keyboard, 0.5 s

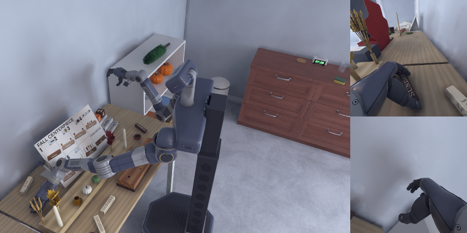R -354 1036 1653, -52 79 33, -72 -61 32, 70, tips 15 4 125, 24 89 125, 6 90 125, -10 40 66, -21 39 60. L -652 1334 897, -54 83 -8, 8 15 98, 88, tips 18 6 124, 21 -85 127, 3 -107 125, -13 -105 121, -28 -96 106. Base. Camera 1355, 4 63 78, 100 -6 0

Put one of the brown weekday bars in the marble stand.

R> d13 f2 s7 k1 q1 j1 L> a2 r19 x16 thumb -1 2 0 index 0 1 -1 middle 0 1 0 ring 0 1 1
